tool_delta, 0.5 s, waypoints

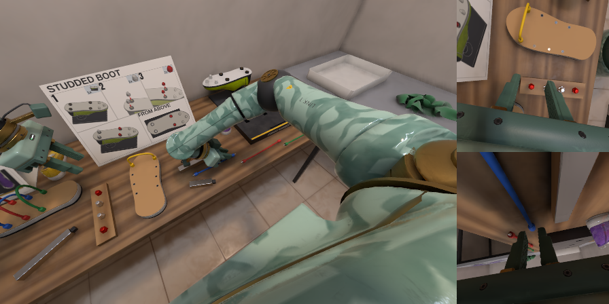R -7 494 376, 63 68 38, -52 0 86, 18. L -417 365 247, 31 94 15, 44 0 -90, 40. Base. Camera 1328, 0 79 62, 100 0 0

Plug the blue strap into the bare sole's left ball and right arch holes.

R502497512499500499500 L500500500500500500500 B500499500
